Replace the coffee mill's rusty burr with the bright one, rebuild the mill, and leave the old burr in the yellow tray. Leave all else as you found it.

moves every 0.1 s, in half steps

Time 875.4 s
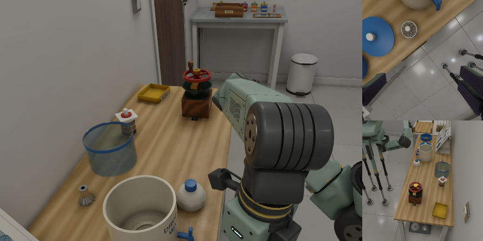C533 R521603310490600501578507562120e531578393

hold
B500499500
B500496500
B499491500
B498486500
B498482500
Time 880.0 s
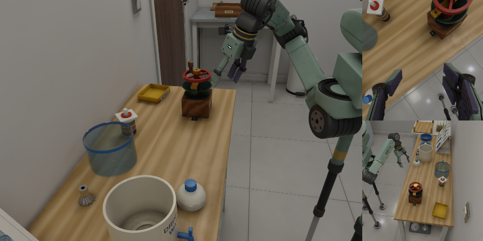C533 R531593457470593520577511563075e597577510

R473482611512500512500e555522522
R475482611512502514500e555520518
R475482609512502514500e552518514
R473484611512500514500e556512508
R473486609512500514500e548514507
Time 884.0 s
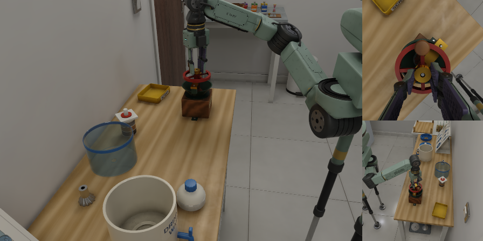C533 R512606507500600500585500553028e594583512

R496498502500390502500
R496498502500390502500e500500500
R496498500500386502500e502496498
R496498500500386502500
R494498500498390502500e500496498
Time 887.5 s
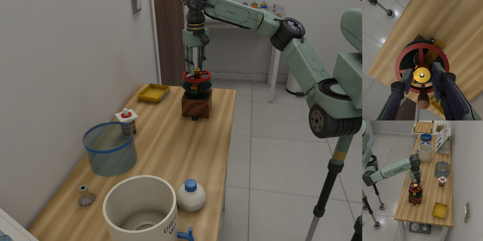C533 R512606508500600500405500469035e595579510

R500500500500616500500e502496498
R500500500500618500500e502500500
R500500500500618500500e502502502
R500502500500616500500e500504502
R500500500500616500500e500502500
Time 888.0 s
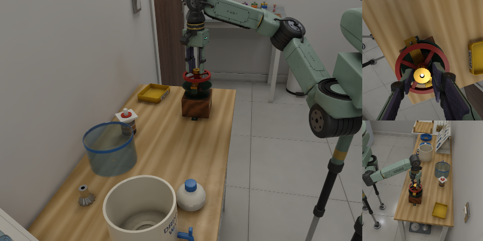C533 R512606508500600500426500567035e595579511

R500500500500616500500e502502500
R500500500500616500500e500500500
R500500500500616500500e500502502
R500500500500616500500e502500500
R500500500500616500500e502500500
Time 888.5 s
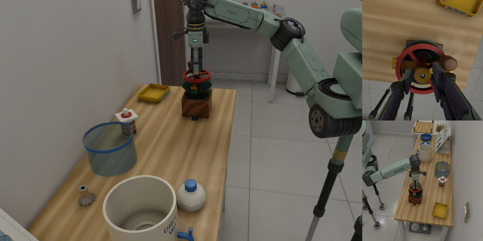C533 R512606508500600500519500598035e595579511

R500500500500618500500e500500500
R500500500500616500500e500502502
R500502500500614500500e500498500
R500502500500618500500e500500500
R500500500500616500500e500500500
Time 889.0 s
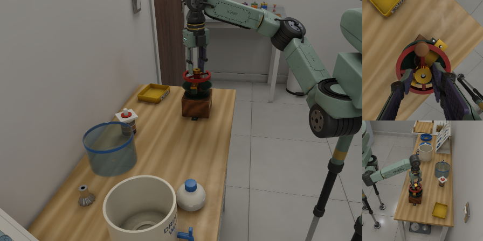C533 R512606508500600500595500532035e596579511

R500500500500616500500e498500500
R500500500500618500500e500498498
R500500500500618500500e500500500
R500500500500610500500e498504502
R500500500498570500500
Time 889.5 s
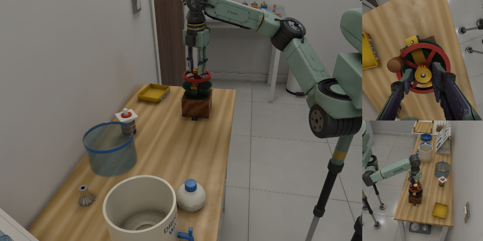C533 R512606508499600500576501435035e596579511

hold
R500500500500504500500
R500500500500500498483
hold
R500500500500500500500
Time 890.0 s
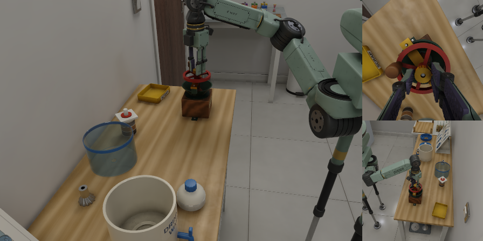C533 R512606508500600499568499427029e595579511

hold
hold
hold
R500500500500492500500
R500500500500452500500
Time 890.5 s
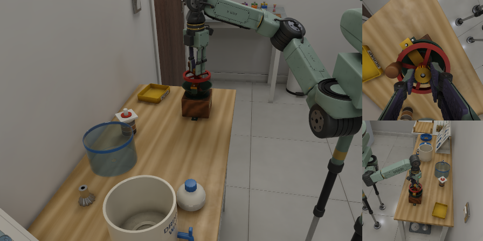C533 R512606508500600500568500427028e595579511

R500500500500410500500
R500500500500390502500
R500500500500384502500e494514506
R500498500500384500500
R500498500500384502500e500498500
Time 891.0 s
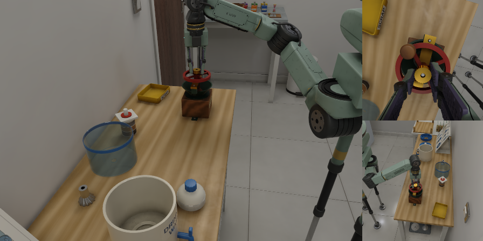C533 R512606508500600500599500512028e593584512

R498498502500384502500e504494498
R498498502500382502500
R498498502500382502500e502496498
R498498502500384502500
R498498502500382502500e504492498
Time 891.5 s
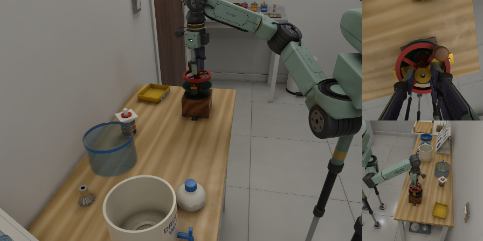C533 R512606508500600500540500592028e593583512

R498498502500382502500
R498498500500384502500e498502502
R496496500498382502500e500496498
R496496500498384502500
R496496500500384502500e502494498
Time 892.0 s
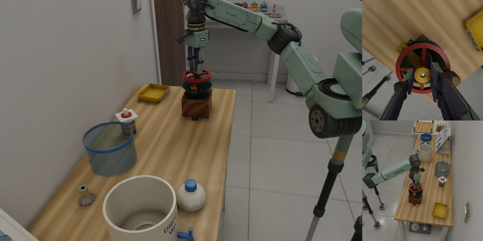C533 R512606508500600500441500581028e593584512

R496496500500384502500
R496496500500382502500e502494498
R496496500498382502500e500494496
R496496498498382502500e500498498
R498496498500384502500e500496498
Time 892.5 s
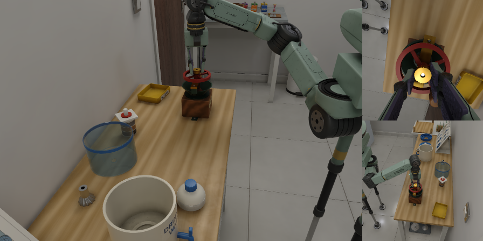C533 R512606508500600500401500490028e593583512

R498496498500384502500
R498496498500384502500e500494498
R498494498500384500500e500494498
R498494498500382500500
R498494498498392500500e490516504
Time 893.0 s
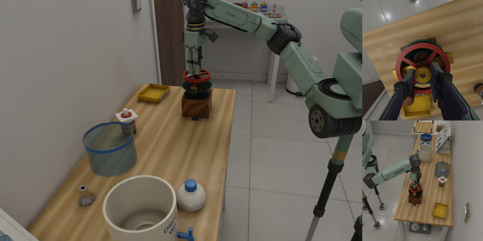C533 R512606508500600500458500409028e593584513

R498494498498428502500
hold
R500494498500494500500
hold
hold
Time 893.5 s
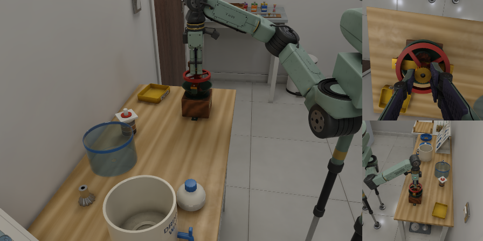C533 R512606508500600500490500401028e592585513

R500494498500502502510
R500494498500502502507
hold
hold
R500502502500508498500
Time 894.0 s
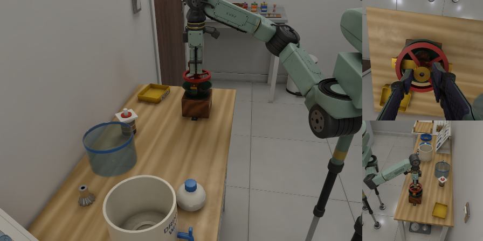C533 R512605508499600500489500401035e592585513

R500502502500546498500
R500502500500588500500
R500502500500610500500
R500500500500616500500e516470488
R500500500498618500500e512476490
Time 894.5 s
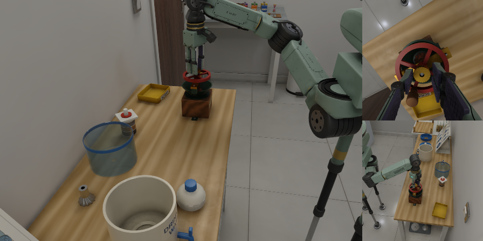C533 R512605508500600500426500433035e594580511

R500500500500618500500e508486494
R500500500500614500500e502496500
R500500500500614500500e502498500
R500500500500616500500e500504502
R500500500500616500500e500502500
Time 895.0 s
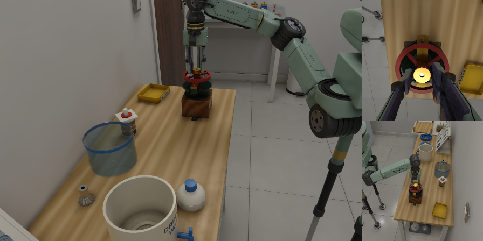C533 R512605508500600500405500530035e595579510

R500500500500618500500e502500500
R500500500500616500500e502500500
R500500500500614500500e500500500
R500500500500618500500e500500500
R500500500500618500500e500500500
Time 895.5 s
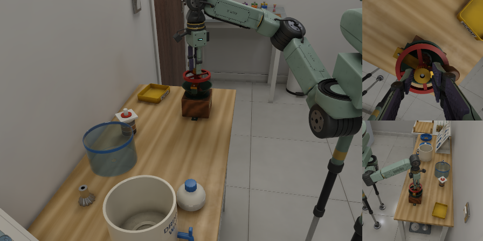C533 R512605508500600500479500598035e595579510

R500500500500616500500e500502502
R500502500500614500500e498504502
R500500500500614500500e500500500
R500500500500618500500e500498500
R500500500500616500500e500500500
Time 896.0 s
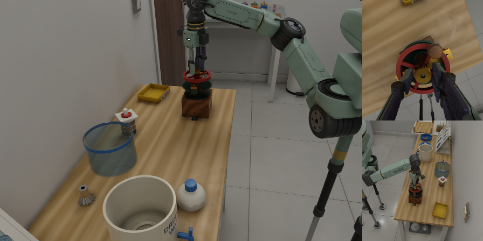C533 R512605508499600500573500568035e595579511

R500502500500616500500e500500500
R500500500500618500500e500498498
R500500500500618500500e500498500
R500500500498610500500e498502502
R500500500498568500500
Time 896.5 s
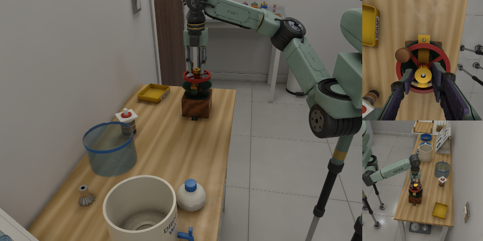C533 R512606508499600500596501472035e596579511

R500500500500528500500
hold
R500500500500500498483
hold
hold
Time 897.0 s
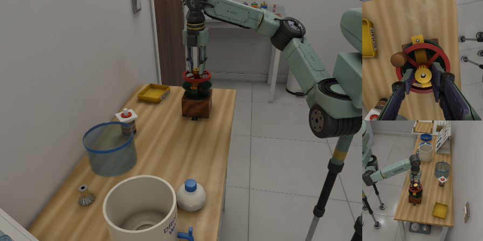C533 R512606508500600500592500461030e595579510

hold
hold
hold
R498500500500492502500
R498500500500454502500
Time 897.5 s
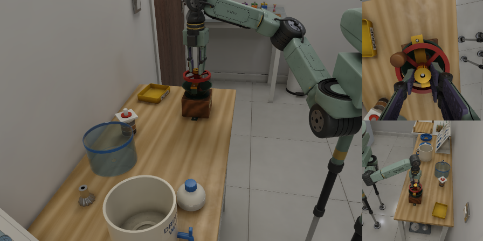C533 R512606508500600500593500462028e595579510

R498500500500410502500
R498500500500386502500
R498500500500382502500e492518506
R498498500500384502500e498508502
R498498500500380502500e498506502
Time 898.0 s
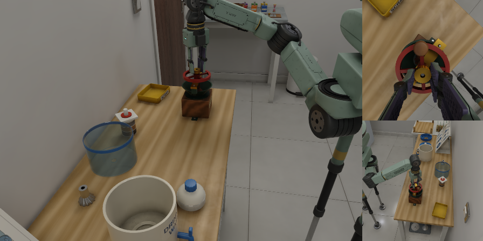C533 R512606508501600500587499550028e593583512

R498498500498380502500e502498500
R498498500498384502500
R498498500498382502500e504496500
R498498500498382502500
R498498500498384502500e502496498
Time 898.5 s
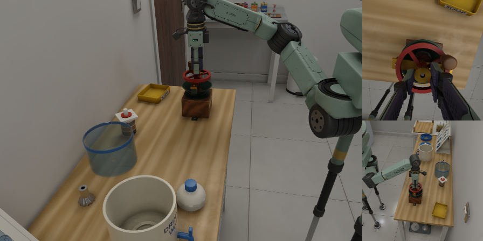C533 R512605508500600500500500600028e593583512

R498498500498382502500e502496498
R498498500500382502500
R498498500500382502500e500498500
R498496500498380500500
R498496500500382500500e500498498
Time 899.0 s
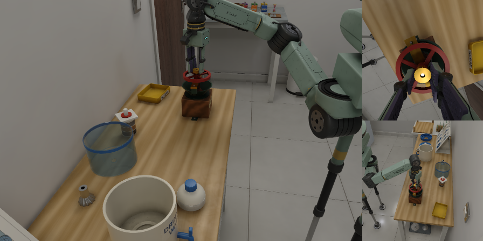C533 R512605508500600500414500550028e593583512

R498496500500382502500e500498500
R498496500500382502500e498498500
R498496500500382500500e500494498
R498496498500382502500
R498496500498384502500e502494498
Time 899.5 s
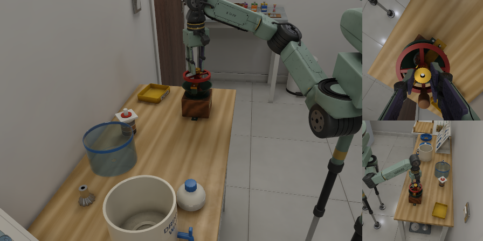C533 R512605508500600500413500450028e593583512

R498496500498384500500
R498496500500384502500e494508502
R498496500500388502500
R498496500500428502500e496508502
R498496500500470502500
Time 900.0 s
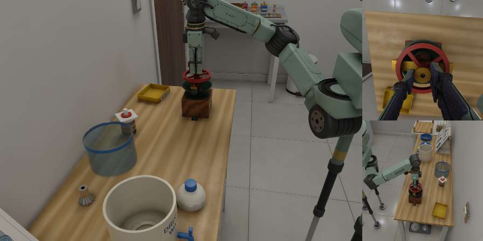C533 R512605508500600500487500401028e592585513

hold
hold
R498496500500500500510
R498496500500500500507
hold
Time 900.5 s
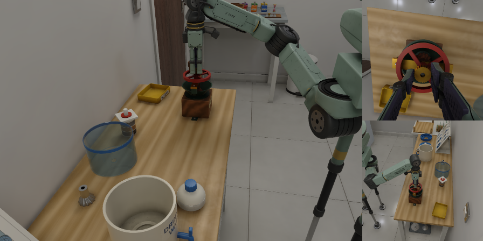C533 R512605508500600500489500401033e592585513

hold
R500500500500508502500
R500500500500546500500
R502500500500588500500
R502500500500614500500
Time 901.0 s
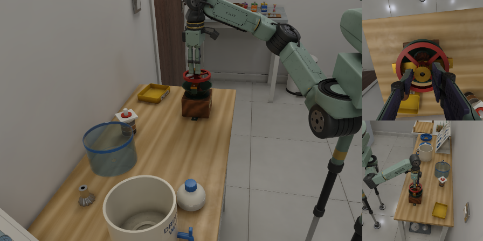C533 R512605508500600500460500408035e593583512

R500500500500618500500e518468487
R500500500498618500500e512474490
R500500500500618500500e506490496
R500500500500614500500e500502502
R500500498500616500500e500500500
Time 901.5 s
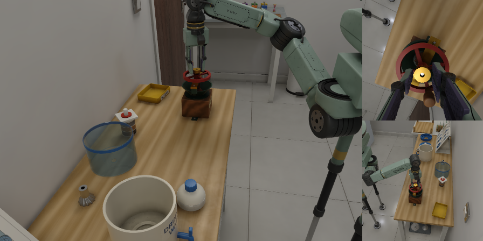C533 R512605508500600500401500489035e595579510

R500500500500616500500e502500500
R500500500500616500500e500502500
R500500500500614500500e502498500
R500500500500616500500e502498500
R500500500500618500500e500500500
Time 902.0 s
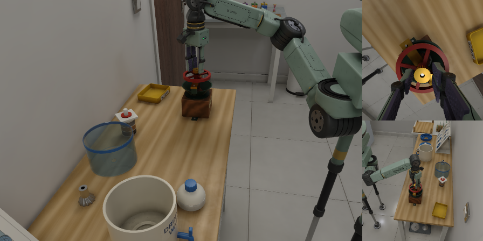C533 R512605508500600500441500580035e595578510

R500502500500616500500e500506502
R500502500500618500500e500502500
R500500500500616500500e500498500
R500500500500616500500e500500500
R500500500500618500500e498502502
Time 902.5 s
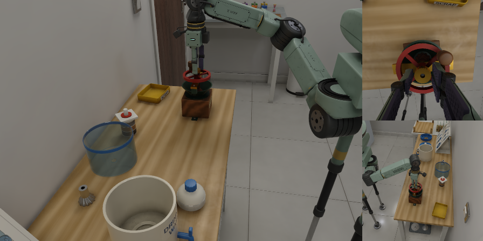C533 R512605508500600500540500592035e595579510

R500500500500614500500e500500500
R500500500500616500500e500498500
R500500500500618500500e500500500
R500500500500616500500e498502500
R500500500500616500500e500498498
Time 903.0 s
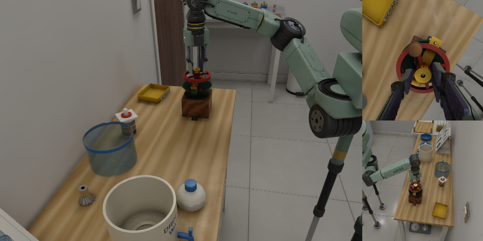C533 R512605508500600500599500512035e595579511

R500500500500610500500e500498500
R500500500500570500500
R500502500498526500500
hold
R500500500500500500483
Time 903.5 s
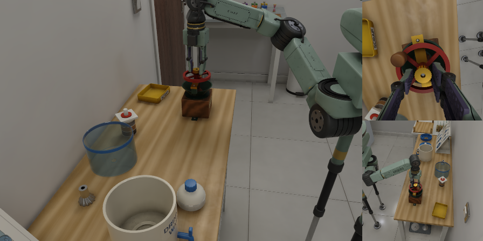C533 R512605508499600500592500461035e596579511

hold
hold
hold
hold
hold
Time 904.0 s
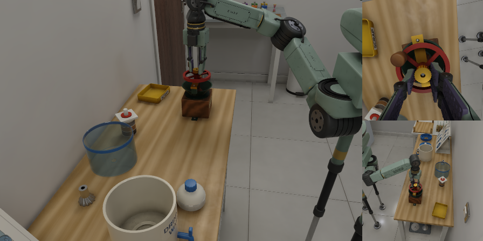C533 R512605508500600500592500461028e596579510

R500500500500492500500
R500500500500454500500
R500500500500412500500
R500498500500388500500
R498498502500384500500e490516504
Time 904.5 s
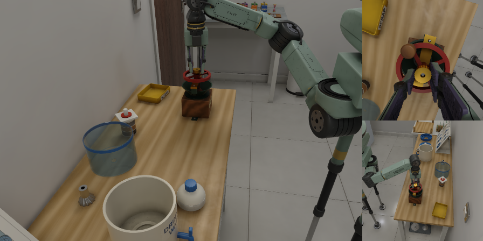C533 R512605508500600500599500512028e594582512

R498498502500384500500e496506500
R498498502500382500500e498502500
R498498502500384502500e502498500
R498498502500384502500
R498498502500384502500e504494498
